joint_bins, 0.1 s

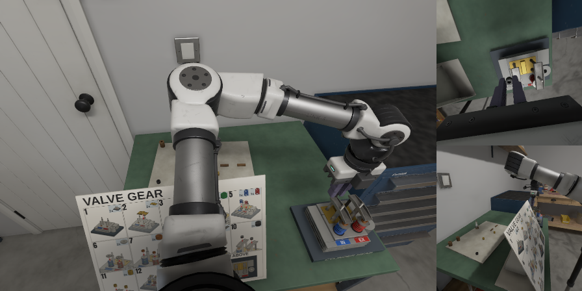R joints -4 109 94 112 -106 -80 -106, 516 -365 181, 1 0 -100, 0 -100 0, 14. Torso joints 682. Base. Camera 251 -11 657, 71 -10 -70, -13 -99 0

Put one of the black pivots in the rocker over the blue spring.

130 124 126 128 131 125 124 27 127 128 128 128
